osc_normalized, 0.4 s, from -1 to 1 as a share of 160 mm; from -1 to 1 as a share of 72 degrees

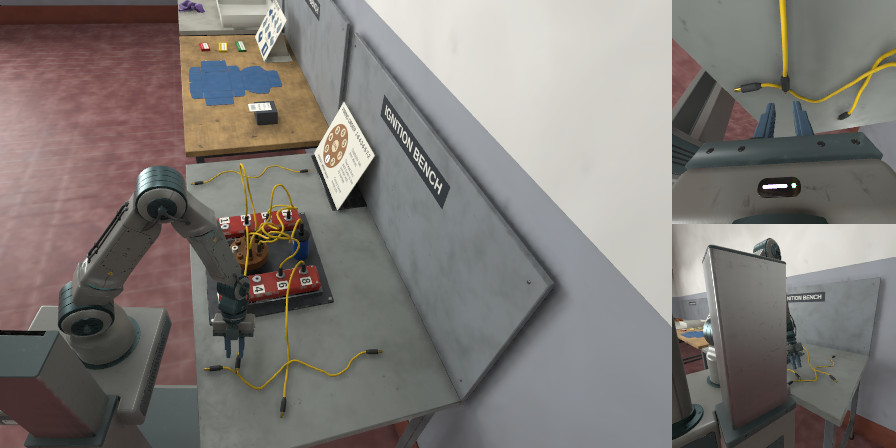R 66 -333 80, -40 1 -92, 0 -100 -1, 24. Base. Camera -518 -511 1210, 70 -8 -71, -3 -100 9

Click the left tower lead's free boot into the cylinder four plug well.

[-0.002, -0.001, -0.008, 0.000, 0.000, 0.000, 0.56, 0.000, 0.000, 0.000]
